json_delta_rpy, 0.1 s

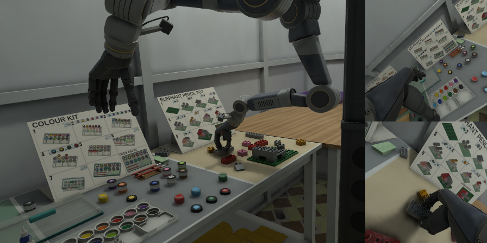R 410 -249 27, 0 0 -100, 92 -38 0, 25, tips 15 26 124, 24 67 125, 7 67 125, -10 40 62, -21 39 55. L 363 400 331, 0 0 -100, -95 30 0, 96, tips 15 12 123, 21 -106 124, 4 -106 125, -13 -107 122, -28 -104 102. Base. Camera -95 856 422, 53 -82 -21, -85 -52 -9

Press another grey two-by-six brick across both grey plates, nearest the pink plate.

{"right": {"position": {"x": -0.1, "y": 0.6, "z": 10.6}, "rotation": {"roll": -0.2, "pitch": 0.2, "yaw": 0.2}, "grip": 0.11, "thumb": {"thumb_x": 0.0, "thumb_y": -2.0, "thumb_z": 1.5}, "index": {"index_x": -0.3, "index_y": 1.6, "index_z": 0.8}, "middle": {"middle_x": -0.8, "middle_y": 2.2, "middle_z": 1.5}}}
